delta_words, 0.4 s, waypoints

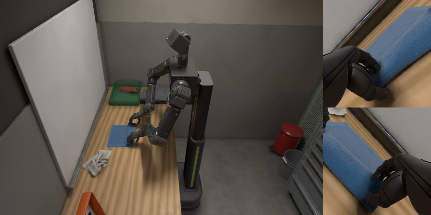R -202 1202 1403, -21 98 -5, -96 -22 -18, 36, tips 13 18 104, 17 65 105, 3 67 105, -10 67 102, -23 68 92. L -198 1228 1229, -20 98 3, 98 20 -5, 41, tips 13 -13 104, 17 -66 105, 4 -66 105, -10 -66 102, -24 -68 92. Base. Camera 1254, 1 59 81, 100 -2 0

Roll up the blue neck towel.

R right 3 down 26 away 1 tipleft 1 open 4t500496500i500500500m500499500r500500500l500500500 L down 3 near 1 tipleft 2 close 1t500500500i500501500m499500500l500500500
